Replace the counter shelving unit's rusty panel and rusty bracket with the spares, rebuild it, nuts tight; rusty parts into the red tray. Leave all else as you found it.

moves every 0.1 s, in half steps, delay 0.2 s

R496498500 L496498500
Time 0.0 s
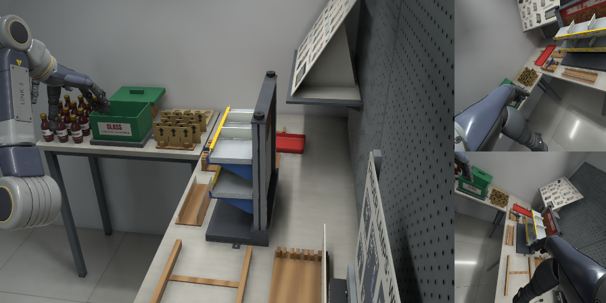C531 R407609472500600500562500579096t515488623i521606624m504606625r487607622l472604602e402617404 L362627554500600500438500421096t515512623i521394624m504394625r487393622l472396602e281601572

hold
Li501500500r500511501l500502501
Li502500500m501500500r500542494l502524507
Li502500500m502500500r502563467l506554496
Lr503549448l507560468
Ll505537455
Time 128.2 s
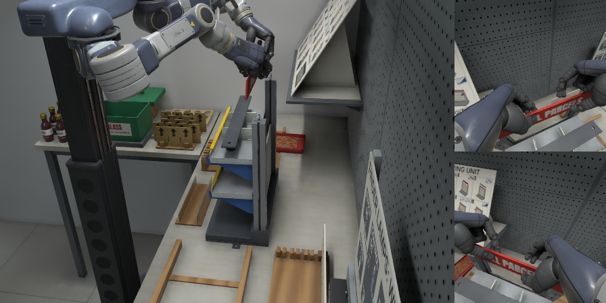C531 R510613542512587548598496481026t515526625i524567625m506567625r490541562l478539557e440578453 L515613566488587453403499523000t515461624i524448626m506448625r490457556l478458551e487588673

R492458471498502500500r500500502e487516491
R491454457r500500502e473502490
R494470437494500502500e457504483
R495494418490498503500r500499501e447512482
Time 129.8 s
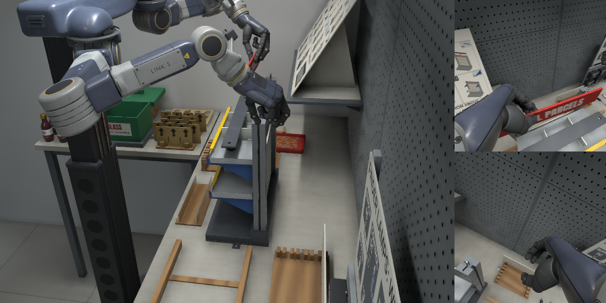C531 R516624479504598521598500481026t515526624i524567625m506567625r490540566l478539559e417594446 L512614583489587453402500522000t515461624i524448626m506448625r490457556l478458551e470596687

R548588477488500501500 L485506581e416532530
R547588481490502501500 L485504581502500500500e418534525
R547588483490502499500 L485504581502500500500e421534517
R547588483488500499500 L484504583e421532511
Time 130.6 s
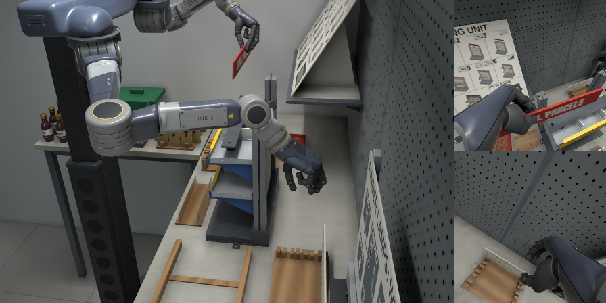C531 R537663467501600505598500481026t515526624i524567625m506567625r490540566l478539559e435609453 L507617619491588453402500520000t515461624i524448626m506448625r490457556l478458551e433611696

R535596490 L488504563e483552481
R531598492496502498500 L491504547e497544482
R526596494 L492502526e505524490
R524590498 L495498508
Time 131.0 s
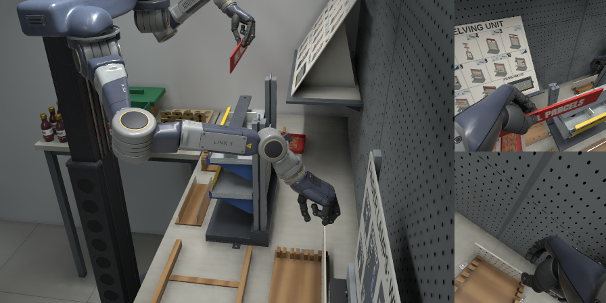C531 R545685464500600501598500481026t515526624i524567625m506567625r490540566l478539559e444618460 L505618635491588453402500519000t515461624i524448626m506448625r490457556l478458551e427621693

R518572499
R512550499 L498498498500498500500
R506526500
R500508502 L496498500500500500500
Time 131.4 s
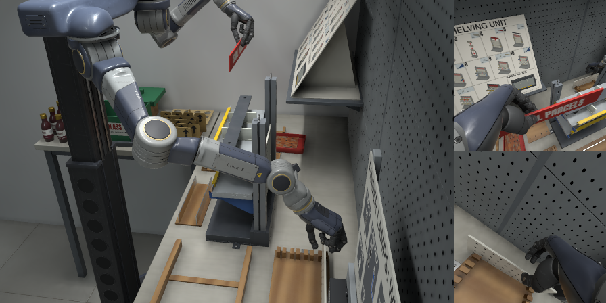C531 R550703463500600500598500481026t515526624i524567625m506567625r490540566l478539559e451625469 L505618637491588454402500519000t515461624i524448626m506448625r490457556l478458551e428622692

hold
hold
hold
L498500500
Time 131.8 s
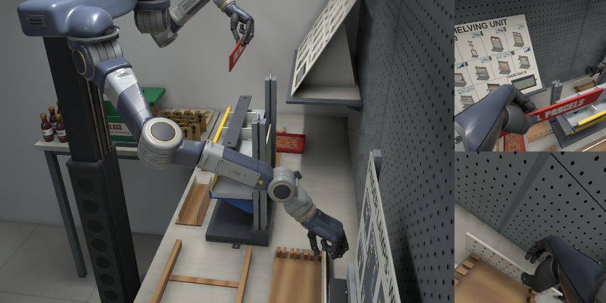C531 R550705463501600500598499481026t515526624i524567625m506567625r490540566l478539559e451626469 L504618637491588454402500519000t515461624i524448626m506448625r490457556l478458551e428622692

hold
R498496502
R498496502
hold
hold
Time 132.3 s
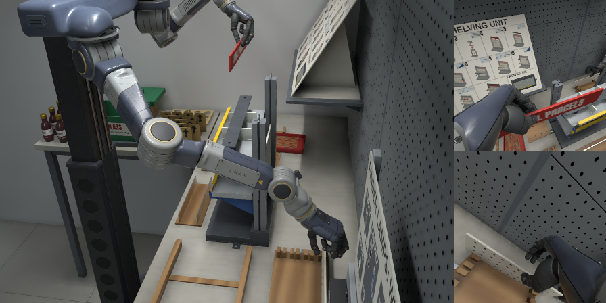C531 R551705463501600500598499481026t515526624i524567625m506567625r490540566l478539559e451626469 L504618637491588454402500519000t515461624i524448626m506448625r490457556l478458551e428622692

R498512502
R498528502502498500500
R498536502
R500536502
R498532502
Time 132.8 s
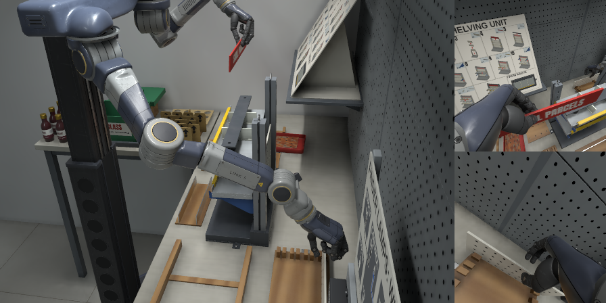C531 R551709463501600501598499481026t515526624i524567625m506567625r490540566l478539559e453629473 L504618637491588454402500519000t515461624i524448626m506448625r490457556l478458551e428622692

R498526500
R496514500500500500500
hold
hold
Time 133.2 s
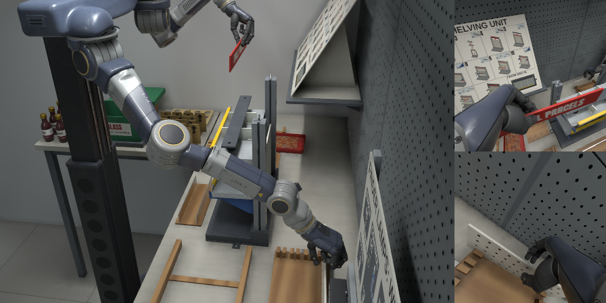C531 R551716463500600501598500481026t515526624i524567625m506567625r490540566l478539559e455631477 L505618637491588454402500519000t515461624i524448626m506448625r490457556l478458551e428622692

Rt500505500i500497500m500496500
Ri500496500m500495500
Rt500505500i500496500m500495500
Rt500505500i500496500m500495500
Rt500504500i500496500m500495500 Li492527484
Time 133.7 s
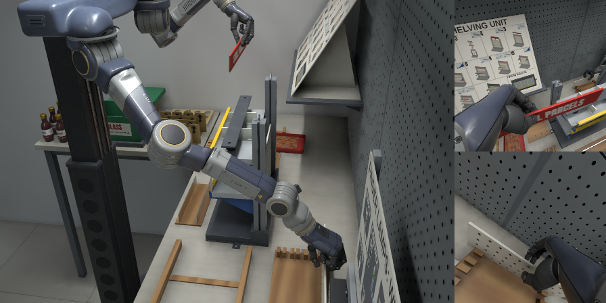C531 R551716463500600501598500481018t515531624i524564625m506563625r490540566l478539559e455631477 L504618637491588454402500519000t515461624i524448626m506448625r490457556l478458551e428622692

Rt500504500i500496500m500495500
Rt500505500i500495500m500495500
Rt500505500i500495500m500495500
Rt500505500i500495500m500495500
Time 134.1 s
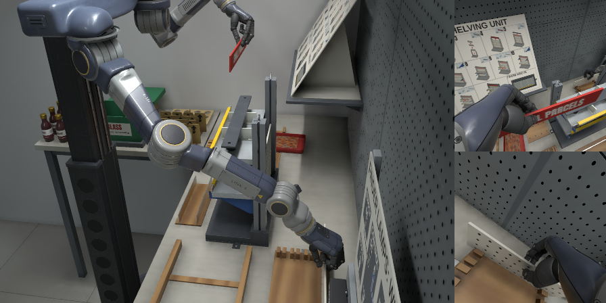C531 R551716463500600501598500481008t515536625i524559625m506557625r490540566l478539559e455631477 L504618637491588454402500519000t515461624i524448626m506448625r490457556l478458551e428622692

Rt500500499i500495500m500499500
Rt500500499i500495500m500500499
Rt502521493i498492497m499490495r500500499
Rt505539481i496485492m498482490r500500497l501501498
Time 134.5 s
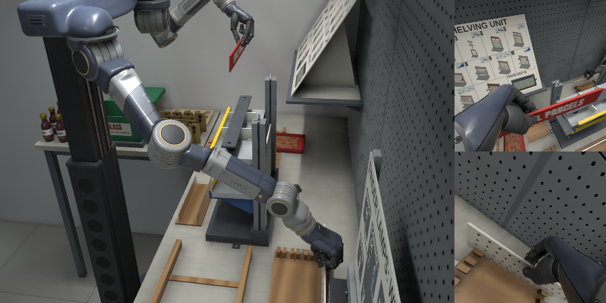C531 R551716463501600501598500481003t515537625i524554626m506555626r490540566l478539559e455631477 L504618637491588454402500519000t515461624i524448626m506448625r490457556l478458551e428622692

Rt508549469i494479487m498477485
Ri494477487r500500497l501501497
Rt507546470m497476485r500500497
Rt507545470l500500498
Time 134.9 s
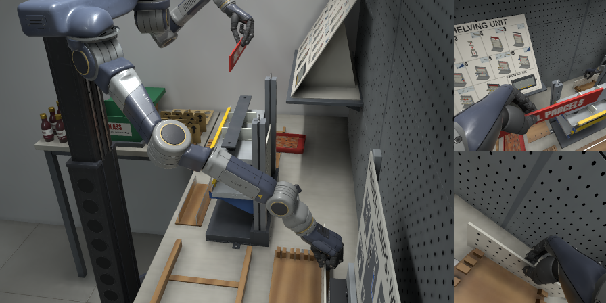C531 R551716463501600501598500481000t515540624i524554625m507554625r490540563l479540557e455631477 L505618637491588454402500519000t515461624i524448626m506448625r490457556l478458551e428622692

Rr500500497l500500498
hold
Rm498476484r500501497l500501498
hold
Rr500501498l500501498
R494498500
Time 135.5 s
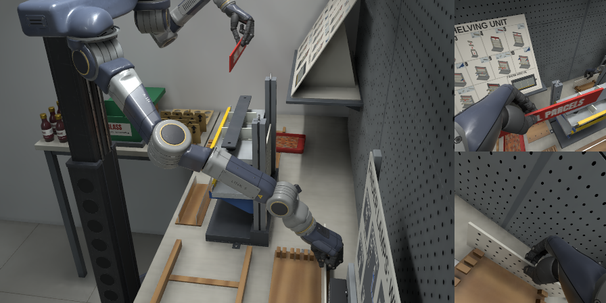C531 R551716463501600501598500481000t515541624i524554625m506554625r490541558l478541553e455631477 L504618637491588454402500519000t515461624i524448626m506448625r490457556l478458551e427622692

hold
Rr500501499
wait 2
R496478500r499501499l500500499e499486486
R496460500e492476471
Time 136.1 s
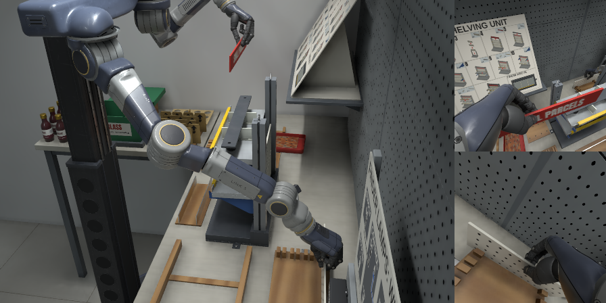C531 R551716463501600501598499481000t515541624i524554625m506554625r490542557l478541552e455631477 L505618637491588454402500519000t515461624i524448626m506448625r490457556l478458551e427622692

R496444500
R496434500
R494428500
R488426503
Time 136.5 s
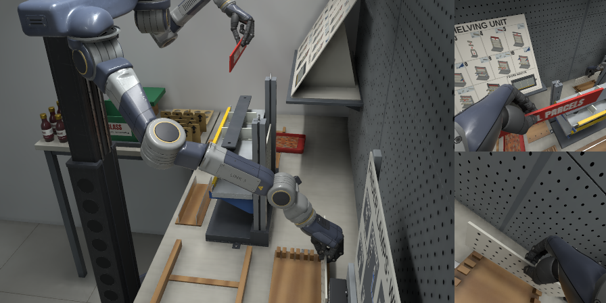C531 R551706463501600500598499481000t515541624i524554625m506554625r490543556l478541551e451626470 L505618637491588454402500519000t515461624i524448626m506448625r490457556l478458551e427622692

R482412505e475458458
R478400505e471450456
R474394504e471448460
R472394504
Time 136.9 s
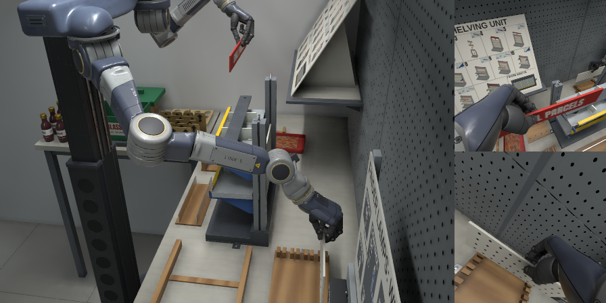C531 R547687464501600500598499481000t515541624i524554625m506554625r490543556l478541551e445617460 L505618637491588454402500519000t515461624i524448626m506448625r490457556l478458551e427622692

R474392504
R474392506e480450477
R474392506e481444479
R474392506e483446483
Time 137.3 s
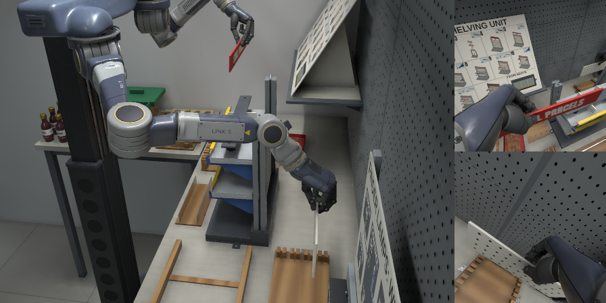C531 R542664465501600500598499481000t515541624i524554625m506554625r490543556l478541551e438606453 L504618637491588454402500519000t515461624i524448626m506448625r490457556l478458551e428622692

R473394508e487446487
R475394514e491448491
R474396526500500502500e492446493
R473400540e496446498
